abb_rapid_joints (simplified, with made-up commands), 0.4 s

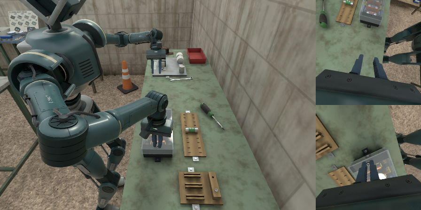R joints 95 55 -110 113 -93 75 161, 411 -239 74, 0 -1 -100, -97 23 0, 10. L joints 37 66 -31 114 -77 84 -52, 393 234 153, 0 -57 -82, -100 0 0, 30. Torso joints 455. Camera 437 -706 623, -3 80 -61, 100 3 -2
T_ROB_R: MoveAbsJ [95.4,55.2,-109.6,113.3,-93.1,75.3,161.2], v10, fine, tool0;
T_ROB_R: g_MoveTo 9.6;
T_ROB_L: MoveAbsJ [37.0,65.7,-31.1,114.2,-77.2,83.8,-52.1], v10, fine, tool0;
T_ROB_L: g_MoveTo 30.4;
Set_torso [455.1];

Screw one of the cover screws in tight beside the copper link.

T_ROB_R: MoveAbsJ [95.0,55.2,-109.3,113.2,-93.3,75.4,168.2], v10, fine, tool0;
T_ROB_R: g_MoveTo 0.0;
T_ROB_L: MoveAbsJ [37.0,65.6,-31.1,114.1,-77.2,83.9,-52.0], v10, fine, tool0;
